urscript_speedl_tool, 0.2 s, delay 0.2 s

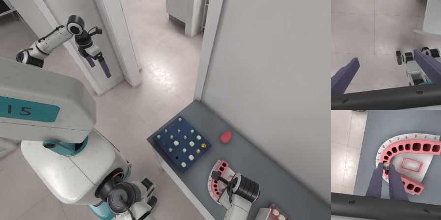R 211 820 51, -1 100 1, 67 0 74, 13. L -397 641 656, 0 100 0, 79 0 -62, 128. Base. Camera 1786, -5 86 51, 100 5 0

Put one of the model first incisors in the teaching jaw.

speedl(in_tool([-0.003, 0.000, 0.004, 0.00, 0.00, 0.00]), a=5) # right
rq_move(235) # right
speedl(in_tool([0.000, 0.000, 0.000, 0.00, 0.00, 0.00]), a=5) # left
rq_move(0) # left
set_base([0.000, 0.000, 0.00])
